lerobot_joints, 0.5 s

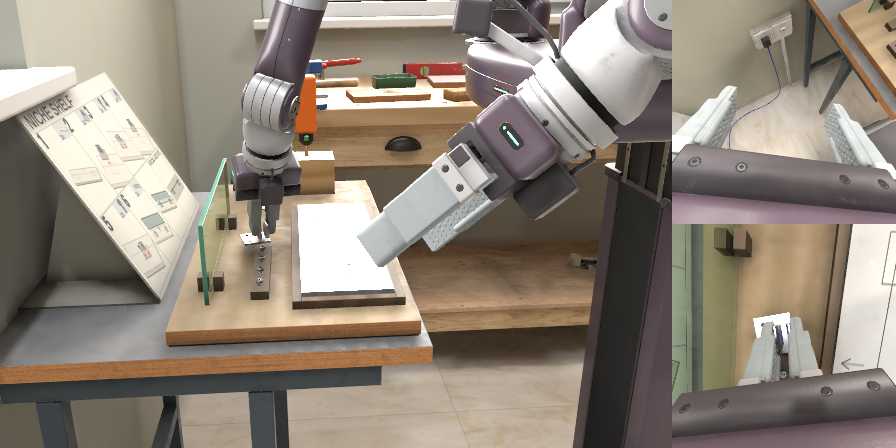R joints -28 60 19 79 -43 37 -37, 469 -73 842, 10 -40 -91, -97 -23 -1, 15. L joints 68 31 17 113 75 48 5, 342 452 1016, 67 -25 -69, -55 -80 -24, 94. Torso joints 782. Base. Camera 435 901 1190, -8 -94 -34, -100 9 -1
{"right_j1.pos": -28.1, "right_j2.pos": 59.7, "right_j3.pos": 19.0, "right_j4.pos": 78.9, "right_j5.pos": -42.9, "right_j6.pos": 36.6, "right_j7.pos": -37.1, "right_grip.pos": 16, "left_j1.pos": 67.8, "left_j2.pos": 31.4, "left_j3.pos": 17.4, "left_j4.pos": 113.1, "left_j5.pos": 75.0, "left_j6.pos": 48.2, "left_j7.pos": 5.0, "left_grip.pos": 100, "t1.pos": 781.8, "forward.pos": 0.0, "left.pos": 0.0, "turn_left.pos": 0.0}

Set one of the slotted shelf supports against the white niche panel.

{"right_j1.pos": -24.2, "right_j2.pos": 58.4, "right_j3.pos": 17.1, "right_j4.pos": 78.8, "right_j5.pos": -27.0, "right_j6.pos": 41.8, "right_j7.pos": -30.6, "right_grip.pos": 0, "left_j1.pos": 67.8, "left_j2.pos": 31.4, "left_j3.pos": 17.4, "left_j4.pos": 113.1, "left_j5.pos": 75.0, "left_j6.pos": 48.2, "left_j7.pos": 5.0, "left_grip.pos": 100, "t1.pos": 781.8, "forward.pos": 0.0, "left.pos": 0.0, "turn_left.pos": 0.0}
